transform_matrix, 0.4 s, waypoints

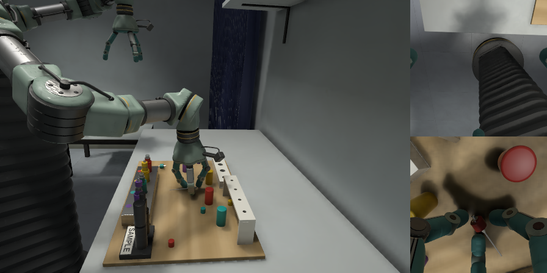R 439 -497 28, 11 2 -99, -99 8 -11, 28, tips 0 -22 147, 19 11 146, -19 11 146. L 452 -25 360, 0 0 -100, 0 -100 0, 142, tips 0 82 147, 71 -41 147, -71 -41 147. Base. Camera 76 -1011 400, 58 74 -33, 79 -61 4
right matrix: -0.080 -0.990 0.115 0.439 -0.996 0.084 0.025 -0.497 -0.034 -0.112 -0.993 0.028; gripper: 0.028; thumb: 0.000 -0.022 0.147; index: 0.019 0.011 0.146; middle: -0.019 0.011 0.146
left matrix: 1.000 0.002 -0.003 0.452 0.002 -1.000 0.001 -0.025 -0.003 -0.001 -1.000 0.360; gripper: 0.142; thumb: 0.000 0.082 0.147; index: 0.071 -0.041 0.147; middle: -0.071 -0.041 0.147
base: 0.000 0.000 0.000

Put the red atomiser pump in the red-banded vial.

right matrix: -0.081 -0.990 0.116 0.439 -0.996 0.084 0.023 -0.498 -0.032 -0.114 -0.993 0.027; gripper: 0.019; thumb: 0.000 -0.017 0.147; index: 0.015 0.009 0.147; middle: -0.016 0.009 0.147
left matrix: 1.000 0.002 -0.003 0.452 0.002 -1.000 0.000 -0.025 -0.003 0.000 -1.000 0.360
